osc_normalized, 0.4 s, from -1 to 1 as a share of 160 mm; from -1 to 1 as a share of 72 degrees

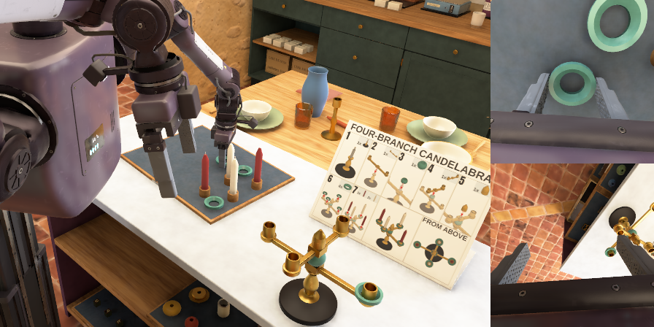R 298 -114 494, 20 0 -98, 0 100 0, 110. L 249 678 30, 0 0 -100, -7 -100 0, 56. Base. Camera 446 -691 866, -8 85 -52, 99 13 6

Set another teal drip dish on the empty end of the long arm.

[0.000, 0.000, 0.000, 0.000, 0.000, 0.000, -1.00, 0.059, -0.045, 0.375, 0.000, 0.000, 0.000, 0.16, 0.000, 0.000, 0.000]
